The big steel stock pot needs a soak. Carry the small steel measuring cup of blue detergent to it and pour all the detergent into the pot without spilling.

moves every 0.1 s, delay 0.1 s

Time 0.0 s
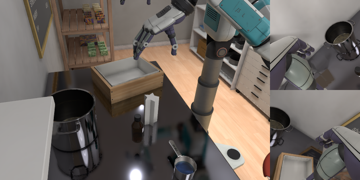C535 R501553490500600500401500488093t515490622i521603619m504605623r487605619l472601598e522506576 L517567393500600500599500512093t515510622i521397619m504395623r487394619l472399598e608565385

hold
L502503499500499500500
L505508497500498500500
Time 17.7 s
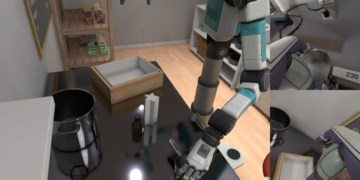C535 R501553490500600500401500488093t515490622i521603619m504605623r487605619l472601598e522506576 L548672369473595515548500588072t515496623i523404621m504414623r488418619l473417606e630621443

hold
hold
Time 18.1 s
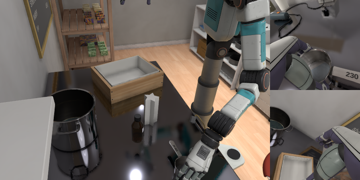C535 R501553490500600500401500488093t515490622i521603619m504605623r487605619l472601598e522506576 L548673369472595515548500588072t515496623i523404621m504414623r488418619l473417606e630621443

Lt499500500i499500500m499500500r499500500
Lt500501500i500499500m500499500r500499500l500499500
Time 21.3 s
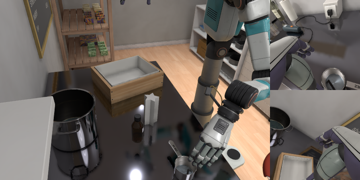C535 R501553490500600500401500488093t515490622i521603619m504605623r487605619l472601598e522506576 L554639366473595515548500588093t515510622i521396619m504395623r487395620l471398598e637616435

hold
hold
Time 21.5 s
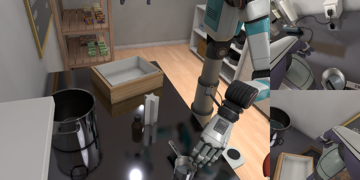C535 R501553490500600500401500488093t515490622i521603619m504605623r487605619l472601598e522506576 L554639366473595515548500588093t515510622i521396619m504395623r487395620l471398598e637616435

hold
hold
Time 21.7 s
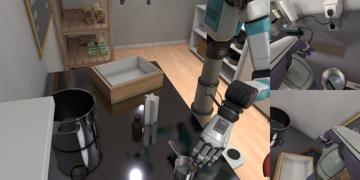C535 R501553490500600500401500488093t515490622i521603619m504605623r487605619l472601598e522506576 L554639366473595515548500588093t515510622i521396619m504395623r487395620l471398598e637616435

hold
hold
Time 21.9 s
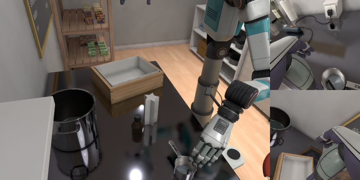C535 R501553490500600500401500488093t515490622i521603619m504605623r487605619l472601598e522506576 L554639366473595515548500588093t515510622i521396619m504395623r487395620l471398598e637616435

hold
hold
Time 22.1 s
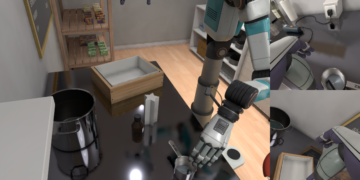C535 R501553490500600500401500488093t515490622i521603619m504605623r487605619l472601598e522506576 L554639366473595515548500588093t515510622i521396619m504395623r487395620l471398598e637616435

done
